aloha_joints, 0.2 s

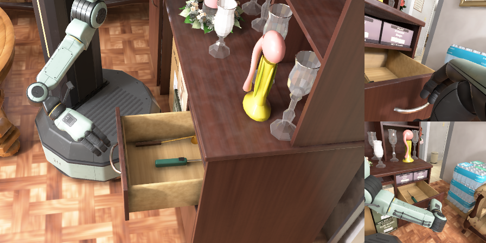R joints 83 6 65 65 -81 -82, 342 -329 142, 44 30 -85, 89 -24 38, 42, tips 20 26 149, 27 86 150, 6 87 150, -16 87 145. Torso joints 534. Camera 1066 -1005 1360, -34 57 -75, 81 58 7
[1.442, 0.107, 1.132, 1.133, -1.410, -1.430, 0.36, 0.020, 0.026, 0.149, 0.027, 0.086, 0.150, 0.006, 0.087, 0.150, -0.016, 0.087, 0.145, 0.534]

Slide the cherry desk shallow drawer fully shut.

[1.427, 0.104, 1.110, 1.135, -1.381, -1.446, 0.37, 0.019, 0.026, 0.148, 0.027, 0.086, 0.150, 0.006, 0.087, 0.150, -0.016, 0.088, 0.145, 0.534]
